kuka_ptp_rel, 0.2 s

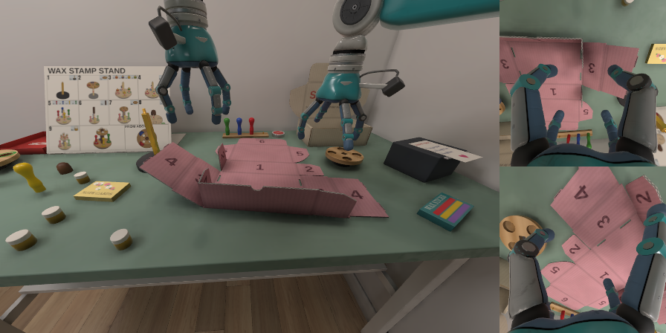R joints 78 46 -71 82 88 -88 -32, 528 -207 973, -1 0 -100, 11 99 0, 105, tips 0 -59 123, 96 0 108, 0 60 123, -96 0 109. L joints 95 32 -81 78 100 -86 12, 501 71 1033, -2 -1 -100, -61 79 1, 94, tips 0 54 123, 54 0 123, 0 -54 123, -54 0 123. Torso joints 486. Base. Head -3 30. Camera 167 -5 1104, 86 -5 -50, -5 -100 0

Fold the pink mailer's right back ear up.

R: GRIP(90.5)
R: SET_thumb({thumb_x 0.0, thumb_y 2.3, thumb_z 0.2})
R: SET_middle({middle_x 0.0, middle_y -7.8, middle_z 0.2})
L: GRIP(95.0)
